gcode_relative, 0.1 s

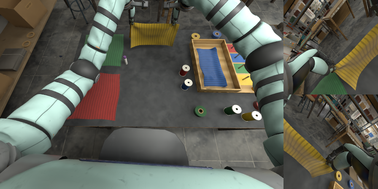R 691 -119 149, 0 -1 -100, 100 0 0, 0, tips 14 38 102, 18 46 106, 2 40 104. L 690 81 150, 0 0 -100, -100 -1 0, 0, tips 14 -38 103, 19 -45 106, 3 -36 103. Base. Camera 190 3 494, 35 3 -94, 5 -100 -1

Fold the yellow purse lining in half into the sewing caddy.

T2 G91 G1 X0.3 Y-0.3 Z0.3
